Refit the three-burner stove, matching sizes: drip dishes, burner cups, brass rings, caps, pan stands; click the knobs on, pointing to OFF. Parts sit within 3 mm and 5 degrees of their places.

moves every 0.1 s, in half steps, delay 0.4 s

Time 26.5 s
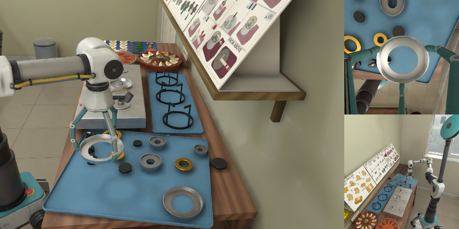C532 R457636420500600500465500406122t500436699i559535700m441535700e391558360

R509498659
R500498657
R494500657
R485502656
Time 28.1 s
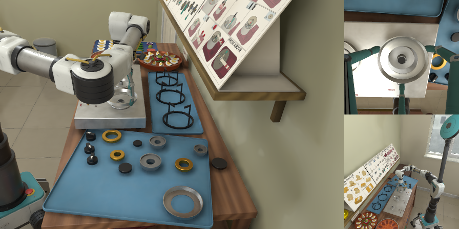C532 R458638503500600500465500406122t500436699i559536700m441535699e453580416

hold
R495498497
hold
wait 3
R496502501
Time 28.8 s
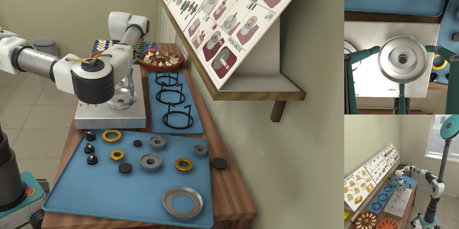C532 R458638503500600500465500406122t500436699i559536700m441535699e453580416

R494510502
R494520502
R494528502
R494530500
R496528499
R496520499
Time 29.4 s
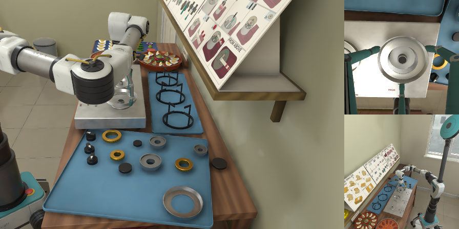C532 R458639503500600500465500406122t500436699i559536700m441535699e453580416

R496512501
R496506501
hold
hold
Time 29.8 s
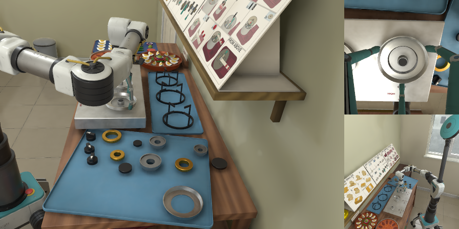C532 R457644503500600500465500406122t500436699i559536700m441535699e453581415

hold
hold
Rt500508500i488493501m512493501
R498494501t500501500i500500501m500500501
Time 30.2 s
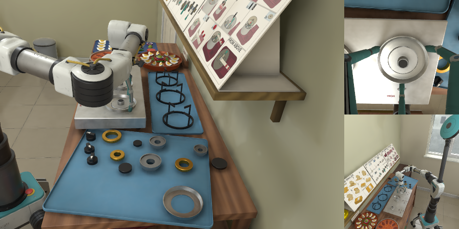C532 R457646503500600500465500406122t500436699i559536700m441535699e453582415

Rt500499500i501500500m499500500
Rt500498500i501501500m499501500
R497488499t500498500i501501500m499501500
R497478497t500497500i502501500m498501500
R504462486t500490500i507503500m493503500
R514452470t500497500i501500500m499500500
R529454440499500498500i498498500m501498500
